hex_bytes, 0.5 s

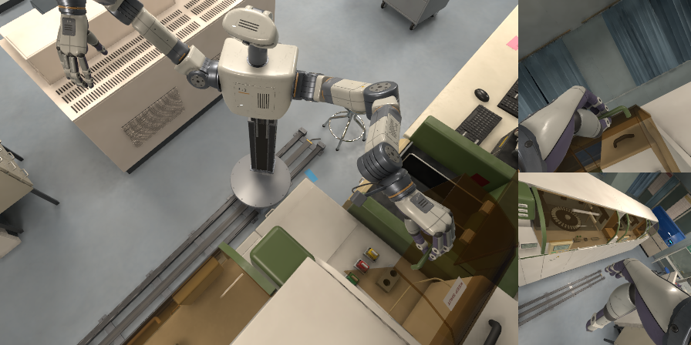R -457 652 614, 0 100 0, -17 0 -99, 96, tips 15 -12 123, 21 106 124, 4 106 125, -13 107 122, -28 104 102. L 362 681 114, 30 74 -60, -55 65 53, 0, tips 15 -44 123, 20 -54 125, 5 -49 123, -12 -49 120, -28 -57 109. Base. Camera 2374, -1 91 41, 100 1 0

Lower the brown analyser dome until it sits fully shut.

8008008008008008000008008008008008008008008008008008008008008008007F0D8D85F81F7E6800FFF800800800800800800800800800800800800800800800800800800
